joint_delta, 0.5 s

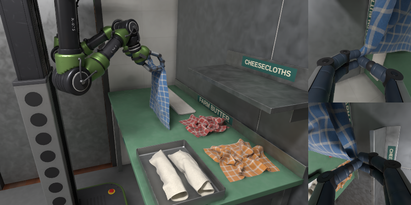R joints -38 -13 135 -12 -107 33, 444 -61 1161, 86 0 -52, 52 0 86, 0, tips 0 -4 141, 12 5 144, -12 6 144. L joints -14 -21 141 -5 -102 12, 445 169 1161, 85 0 -52, -52 0 -85, 0, tips 0 5 141, 12 -7 144, -12 -8 144. Torso joints 818. Base. Camera 95 -1014 1393, 29 88 -39, 95 -31 -1

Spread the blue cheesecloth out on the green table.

R504498502501501498500t500512494i500490496m500491496 L495501500498499504500t500489494i500510495m500510495 B500635498
